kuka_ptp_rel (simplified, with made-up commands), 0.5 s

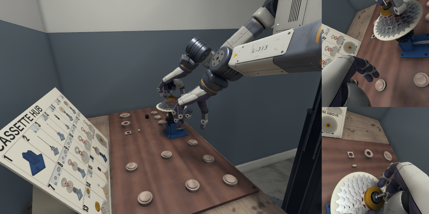R joints 45 8 -65 95 7 -102 81, 538 11 996, 0 0 -100, 94 -34 0, 28, tips 15 17 107, 17 76 107, 7 43 71, -10 40 63, -22 39 57. L joints 51 59 -83 121 30 -51 52, 462 178 963, 0 0 -100, -91 42 0, 61, tips 15 -8 124, 24 -85 125, 6 -85 125, -10 -40 66, -21 -39 60. Torso joints 855. Base. Camera 488 693 1210, 13 -93 -34, -99 -13 -5

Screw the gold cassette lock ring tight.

R: PTP_REL {A1 0.78, A2 5.86, A3 -0.93, A4 4.29, A5 5.95, A6 11.31, A7 -12.84}
R: GRIP(28.4)
R: SET_thumb({thumb_x 1.1, thumb_y 0.1, thumb_z 0.1})
R: SET_middle({middle_x 0.0, middle_y -0.1, middle_z 2.1})
R: SET_ring({ring_x 0.0, ring_y 0.0, ring_z 2.2})
R: SET_little({little_x -0.1, little_y 0.0, little_z 1.0})
L: GRIP(61.7)
